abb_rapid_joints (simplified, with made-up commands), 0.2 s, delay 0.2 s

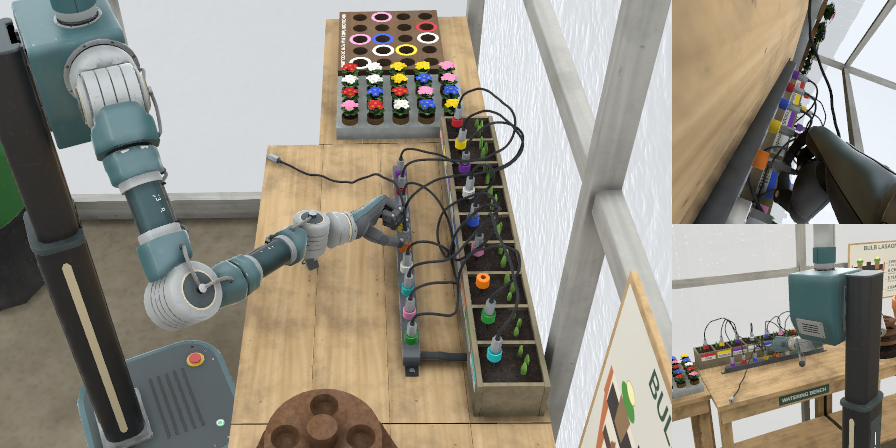R joints -2 50 -29 104 -47 -25 21, 550 -294 73, 78 -53 -33, 58 81 7, 2, tips 16 35 106, 18 60 107, 6 46 63, -10 43 56, -22 42 51. Torso joints 763. Base. Camera -40 -1353 1192, 28 69 -67, 92 -40 -3
MoveAbsJ [-2.3,50.0,-29.0,103.7,-47.3,-25.4,20.8], v10, fine, tool0;
g_MoveTo 2.4;
Set_thumb [16.4,35.3,105.8];
Set_index [18.2,59.9,106.7];
Set_middle [6.4,45.5,62.6];
Set_ring [-9.9,42.8,56.0];
Set_little [-21.9,41.9,50.6];
Set_torso [763.3];
Set_base [0.0,0.0,0.0];

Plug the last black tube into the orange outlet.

MoveAbsJ [-2.4,49.8,-29.0,103.3,-47.6,-25.2,20.9], v20, fine, tool0;
g_MoveTo 0.0;
Set_thumb [20.3,53.7,94.8];
Set_index [22.0,43.1,96.8];
Set_middle [6.4,45.5,62.7];
Set_ring [-10.0,42.9,56.1];
Set_little [-21.5,41.9,50.6];
